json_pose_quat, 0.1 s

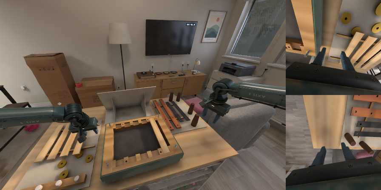R 522 -378 190, 8 -12 -99, 87 50 1, 50. L 467 296 124, 29 6 -96, -23 97 0, 48. Base. Camera 119 1 583, 86 1 -52, 1 -100 0
{"right": {"position": [0.522, -0.378, 0.190], "rotation": [0.067, 0.499, 0.864, -0.031], "gripper": 0.050}, "left": {"position": [0.467, 0.296, 0.124], "rotation": [0.147, -0.112, 0.983, 0.014], "gripper": 0.048}, "base": [0.000, 0.000, 0.000]}

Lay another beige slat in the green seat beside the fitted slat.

{"right": {"position": [0.522, -0.377, 0.190], "rotation": [0.068, 0.498, 0.864, -0.032]}, "left": {"position": [0.470, 0.350, 0.120], "rotation": [0.148, -0.112, 0.982, 0.016]}}
